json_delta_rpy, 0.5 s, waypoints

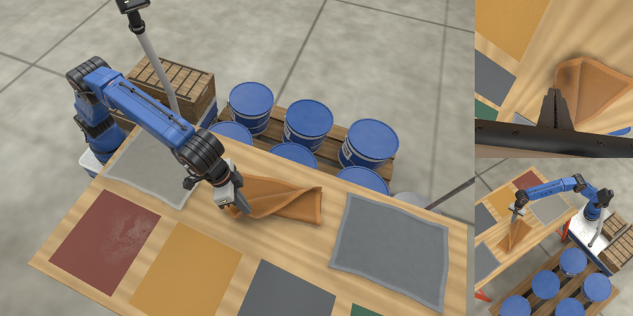R 505 836 901, -1 45 -89, -89 -41 -20, 2. Camera 801 931 1711, -48 -20 -86, -40 92 1

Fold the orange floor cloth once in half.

{"arm": {"position": {"x": -76.1, "y": -56.1, "z": 17.0}, "rotation": {"roll": 6.1, "pitch": -24.1, "yaw": 11.7}, "grip": 0.00}}
